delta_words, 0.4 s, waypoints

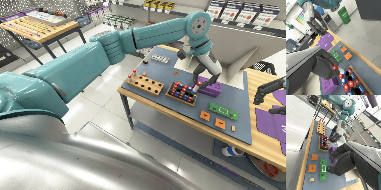R 375 267 148, 0 100 0, -45 0 89, 22, tips 15 28 124, 24 66 126, 7 65 125. L 244 326 288, 0 100 0, -88 0 47, 10, tips 14 -32 124, 24 -56 125, 6 -59 125. Base. Camera 477, 0 82 57, 100 0 0

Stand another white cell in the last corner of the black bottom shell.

R close 1t500499500i500500500m500500500 L down 23 near 1 close 10t500491497i498505499m499505497 B500500500
